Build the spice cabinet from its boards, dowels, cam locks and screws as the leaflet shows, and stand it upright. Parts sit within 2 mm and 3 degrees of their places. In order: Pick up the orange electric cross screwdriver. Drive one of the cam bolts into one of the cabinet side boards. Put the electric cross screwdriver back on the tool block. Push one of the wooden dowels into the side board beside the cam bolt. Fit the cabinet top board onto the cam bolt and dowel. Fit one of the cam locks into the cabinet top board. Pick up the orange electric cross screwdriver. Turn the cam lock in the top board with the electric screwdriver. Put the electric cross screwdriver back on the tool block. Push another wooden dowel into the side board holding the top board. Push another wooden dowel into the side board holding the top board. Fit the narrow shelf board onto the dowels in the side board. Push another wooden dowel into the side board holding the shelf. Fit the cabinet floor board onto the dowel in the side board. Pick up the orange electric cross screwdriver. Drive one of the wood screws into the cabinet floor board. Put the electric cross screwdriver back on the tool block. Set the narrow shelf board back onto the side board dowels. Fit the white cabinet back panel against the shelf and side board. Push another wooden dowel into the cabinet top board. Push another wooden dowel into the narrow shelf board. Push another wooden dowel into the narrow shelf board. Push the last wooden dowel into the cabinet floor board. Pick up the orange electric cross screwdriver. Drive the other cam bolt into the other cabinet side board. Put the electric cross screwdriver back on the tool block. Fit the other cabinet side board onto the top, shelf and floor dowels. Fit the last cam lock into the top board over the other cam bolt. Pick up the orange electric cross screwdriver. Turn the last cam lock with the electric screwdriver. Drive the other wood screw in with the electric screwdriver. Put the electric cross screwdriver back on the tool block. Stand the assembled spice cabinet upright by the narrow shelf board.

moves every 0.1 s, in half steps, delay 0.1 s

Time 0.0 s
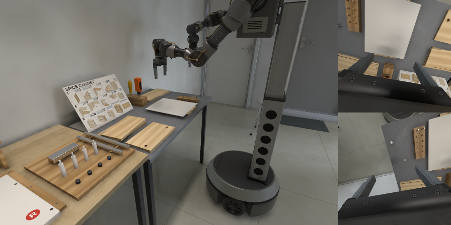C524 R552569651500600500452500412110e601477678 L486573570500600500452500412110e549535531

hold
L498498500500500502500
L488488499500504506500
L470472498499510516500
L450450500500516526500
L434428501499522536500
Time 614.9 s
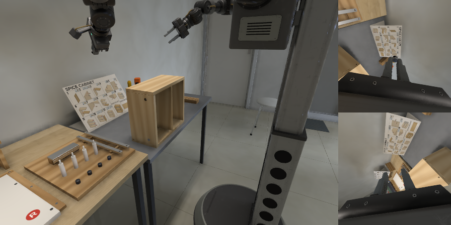C524 R499510543420557479554582516036e604463596 L427516442452557567467418546013e481465338

hold
hold
hold
L500500498500502500500
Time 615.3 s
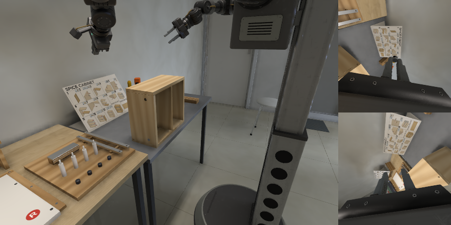C524 R499510543420557479554582517036e603463596 L427516442452557566467418547013e481465337

hold
hold
hold
R509532489494508480540 L516522501493524517500
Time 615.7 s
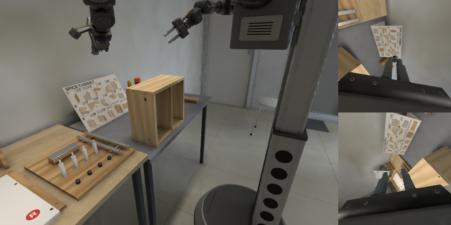C524 R499510542420557479554582517036e603463596 L427516442453557567467418547013e481465337

R520564476487518459540 L532544500486550531500
R523578466486524449540 L540558495485562541500
R523578466488528449500 L539556491487562543500
R526578468492530450500e411476461 L540556493491560545500
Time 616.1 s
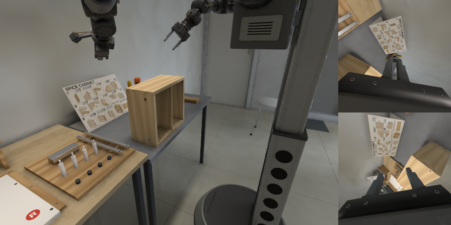C524 R502520539433572481572569505069e594460593 L432523442462555574496419558013e483469334

R530576474494530450500e410480455 L542554497494560547500
R530574476496532452500e412492453 L542552499496558548500
R530574476498534452500e412500447 L542552499500556550500
R530574472500534452500e411508439 L542554497504556552500
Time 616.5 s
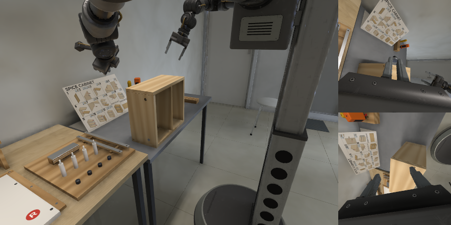C524 R508536533458590489590540484080e576457585 L441535441479550584547430553013e485474332

R528574470502534454500e417520438 L540556493506554552500
R528570470505534456500e421526434 L540554493508552554500
R528564472507532459500e427518431 L542552497510552555500
R519542483506522473500 L542552497514550555500
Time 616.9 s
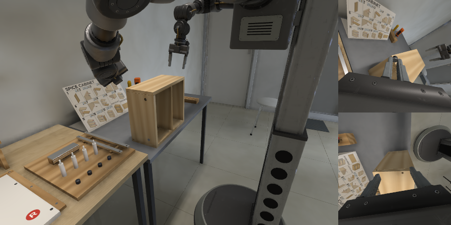C524 R514551527488599497592510461080e559461572 L449546440496541591585453525013e484480334

L542552495516548555500
L542552495520546557500
R502498502 L544552497524546556500
L544552495526544556500
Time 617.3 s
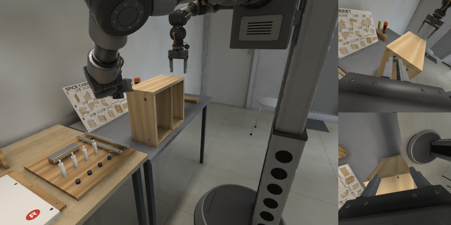C524 R516557524500600500588500452080e553462566 L457557439514533594599490489013e481487340

L542552493530540554500
L539554491534538556500
L540550495534536552500
L533532510521522533500
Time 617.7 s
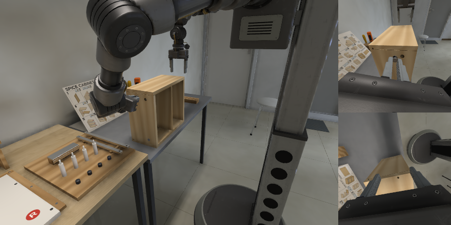C524 R516557524500600500588500452080e553462566 L466568437531521593586534463013e480499348

L524512524507508514500
L512500521
hold
hold
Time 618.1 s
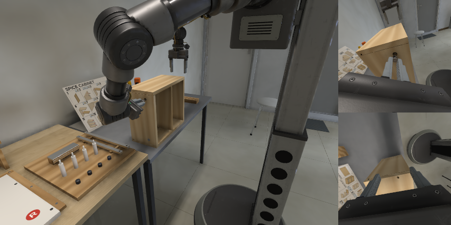C524 R516557524500600500588500452080e553462566 L471572440538518591576550459013e480504352

hold
hold
hold
R502500502
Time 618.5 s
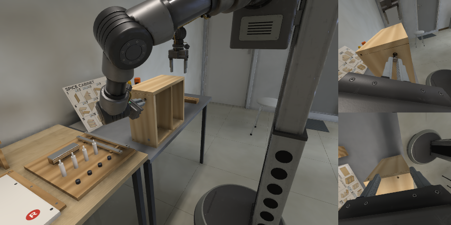C524 R516557524500600500588500452080e553462566 L471572440537518591576550459013e480503352

R502500504
hold
hold
hold
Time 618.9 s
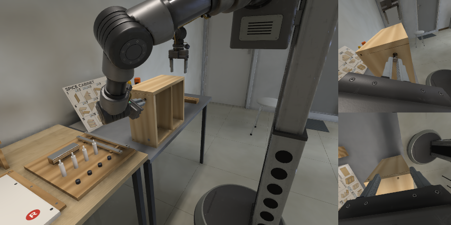C524 R516557525500600500588500452080e553462566 L471572440537518591576550459013e480503352

R498530494
R493554490
R493546488500500498500 L502500506
R493516492 L505500510
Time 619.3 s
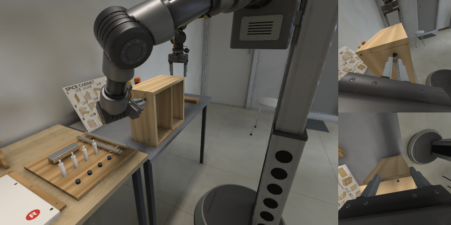C524 R515564524500600500588500452080e551467565 L471572440537518591576550459013e480503352

L509498513
R502498498 L509498511e493500513
hold
hold
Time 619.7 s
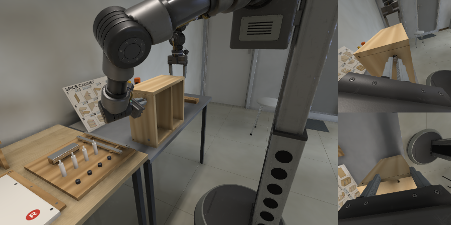C524 R515564523500600500588500452080e550468564 L473572443537518591576550459013e479503354

hold
L500500500
hold
L502500504
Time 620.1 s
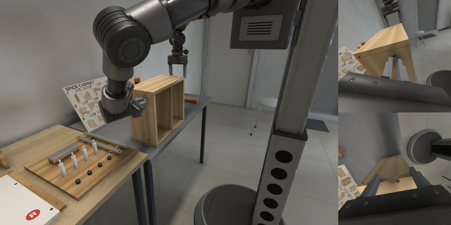C524 R515564523501600500588500452080e550468564 L473572443537518591576550459013e479503354

L505500508
L507500512
L507500514
L507500512500502500500
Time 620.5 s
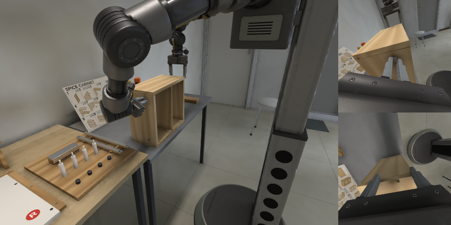C524 R515564523500600500588500452080e550468564 L473572444537518591576550459013e478503355

hold
hold
L502500502500500500510
L502500502500500500508
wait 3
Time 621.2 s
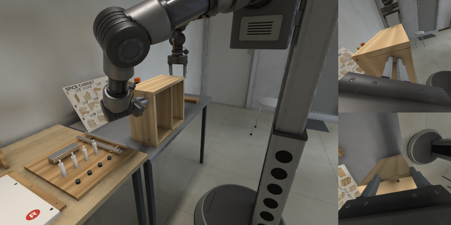C524 R515564523501600500588500453080e550468564 L474572445538518591576550459013e478503355

hold
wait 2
L500500502
L495500492
L491500485500500500480
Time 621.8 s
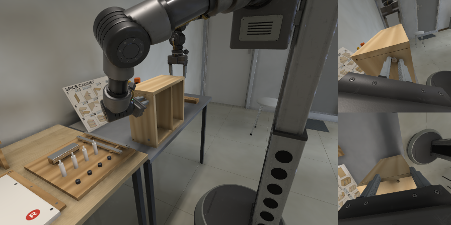C524 R515564523501600500588500453080e550468564 L474572445538518591576550459020e478503356

L489504487
L494508496
L498506502
L500502504
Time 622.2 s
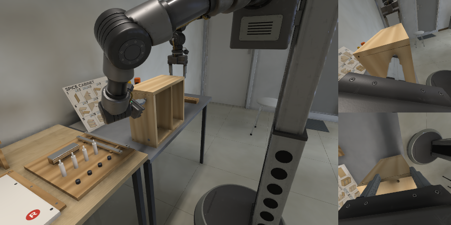C524 R515564523500600500588500452080e550468564 L472573443538518591576550459000e479504355

L505500508
L507500514
L509500517
L507498514
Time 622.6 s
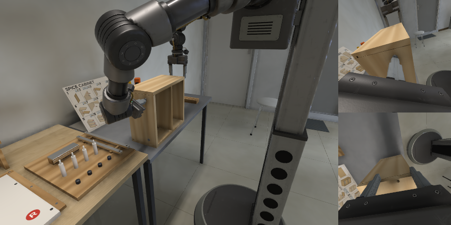C524 R515564523500600500588500452080e550468564 L473573445538518591576550459000e478505356

L498498498
L488498479
L481500463
L479500457
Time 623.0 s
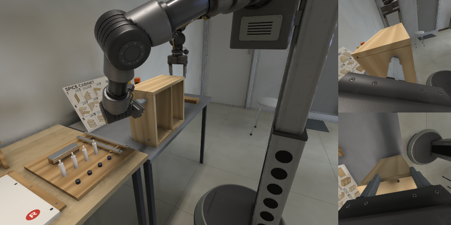C524 R515564523501600500588500453080e550468564 L472573444538518591576550459000e479505356

L486500471
hold
hold
hold
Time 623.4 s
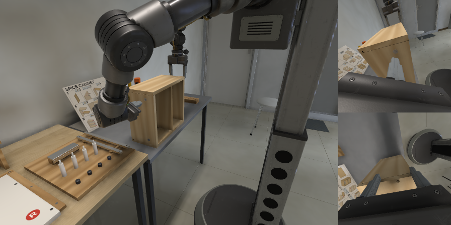C524 R515564523501600500588500452080e550468564 L469573438538518591576550459000e480505353

hold
R502488504 L472464504485480489500
R505474510 L442428508472462480500
R509454513 L431406509466452477500e503392432
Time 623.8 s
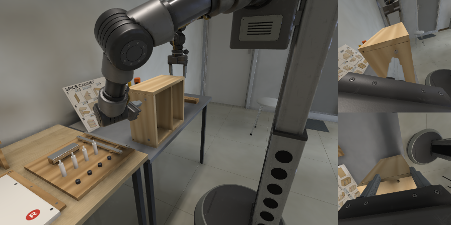C524 R515564523501600500588499452080e551468564 L467571439534520592579546460000e479502351

R511440517500496502500 L436410507468450474500
R509424533497478512500e545442541 L436408507472448476500
R508416550496460522500e573436561 L434408505476446476500
R509414560496450528500 L432408507480444477500
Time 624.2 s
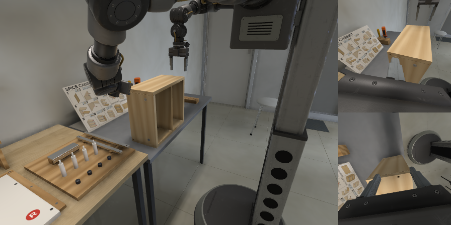C524 R516552527497600499591503458080e556459569 L453552440505537593596524485000e481482339

R509414562498448530500 L434408507482442477500
R509412562502448532500 L434408507486442479500
R507410560505450534500 L432408503489440481500
R506410558507450534500 L432408501491440483500
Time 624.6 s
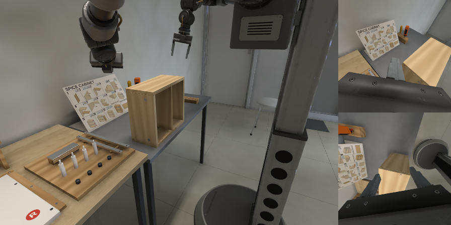C524 R518533540477597494597523493080e577449583 L439533441476550583597508523000e484471333

R506416556508454531500e609480538 L436412503495442484500e482444529
R505448536508470519500 L460444503497462490500
R501480516 L484478503
hold
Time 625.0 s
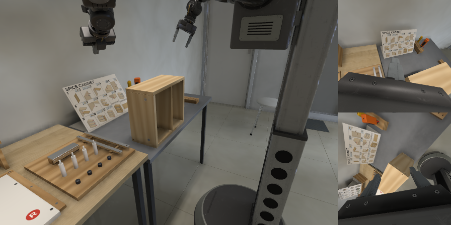C524 R520517550460591489588542523080e598444591 L427516442453557568582500557000e481461337

hold
hold
hold
R504500502
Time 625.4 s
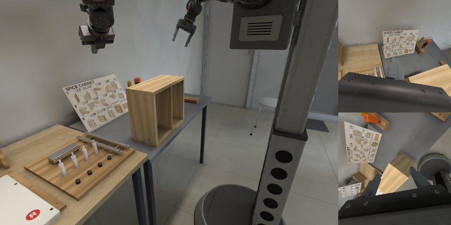C524 R519517550460591489587542524080e598444591 L426517441453557567581499558000e481461338

R504500502 L504498504
hold
hold
hold
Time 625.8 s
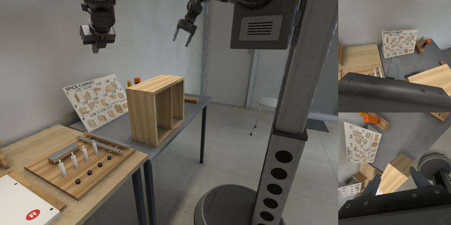C524 R520517550460591489587542524080e598444591 L427516442453558567582500558000e481461338

hold
B501500498
B503500491
B507500482
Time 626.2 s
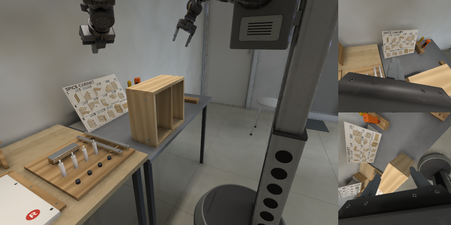C524 R519517550460591489588542524080e598444591 L427516442453557567582500558000e481461338

B510500471
R498502504 L496502506 B514500462
L499500508 B517499453
R502502504 B520499445
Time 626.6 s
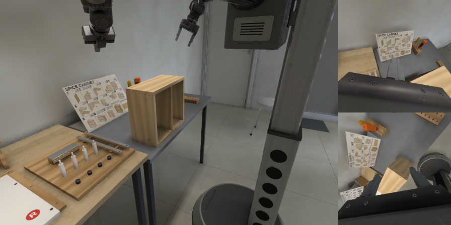C524 R525517558459591492589542518080e606444594 L424516457458557570586500551000e470461350

L502500506 B522499439
R504500502 B525498432
B527498426
L500500504 B528498423
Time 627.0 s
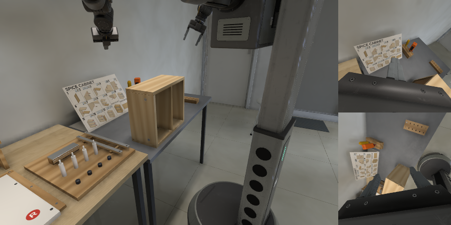C524 R540517577458591500591542501080e627444597 L423516496472557577594500535000e449461382

B530498420
R502500502 B530498418
B530497417
B530497417
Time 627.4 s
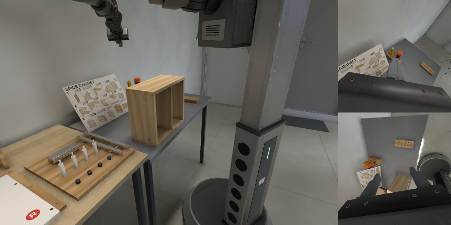C524 R564517596459591509589542480080e653444595 L431516545490557581599499512000e430461428

B530497419
B529498425
B527498427
B525498432
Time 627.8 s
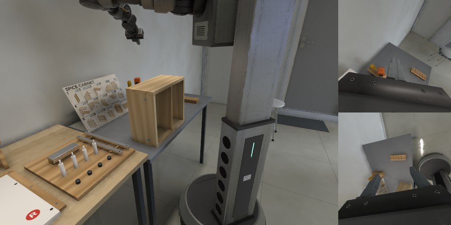C524 R594517609463591519581542459080e679445587 L452516591510558581599500488000e422461478

B523498437
B521499445
B517499453
R498500498 L498498496 B514499461
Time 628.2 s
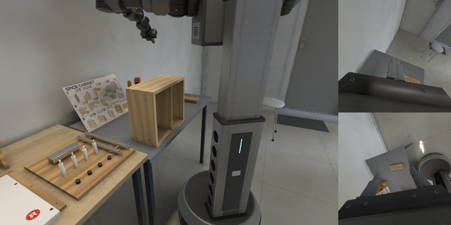C524 R618517614467591525572542445080e698445576 L476516623525558578595500470000e425461518

B511499469
B508499479
R496498498 B504499489
L496500496
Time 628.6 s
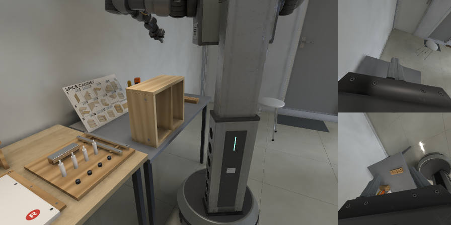C524 R630517615469591528567542438080e706445570 L489516638532558575592500461000e429461537

hold
hold
hold
hold
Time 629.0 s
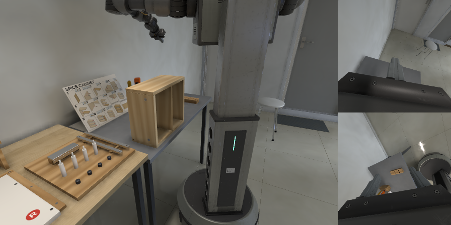C524 R630517615470591529566542438080e706445570 L489516638532557575592500461000e429461537

L498506498498500500540 B500500500
L472532478484496501540
L445562456470492504540
L430578445462490505540
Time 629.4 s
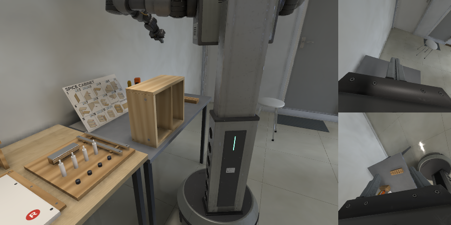C524 R630517616469591529566542438080e706445570 L488519636532561573592498461008e429461537

L429582443460490505540
L429582443460490507529
L431582443461490509500
L431580443461488509500e505496510
